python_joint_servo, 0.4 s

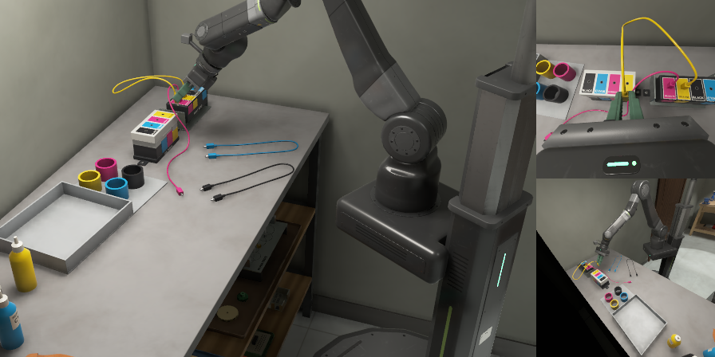R joints -17 45 76 33 24 -47, 704 192 990, 52 39 -76, 60 -80 0, 11. Torso joints 496. Base. Camera -735 1158 1810, 63 -57 -53, -67 -75 1
arm.servo_j([-0.297, 0.781, 1.323, 0.581, 0.417, -0.812])
arm.gripper.move(0.011)
torso.move(0.496)
base.move(0.000, 0.000, 0.000)

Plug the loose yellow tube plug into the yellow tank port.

arm.servo_j([-0.259, 0.868, 1.239, 1.000, 0.355, -1.226])
arm.gripper.move(0.000)
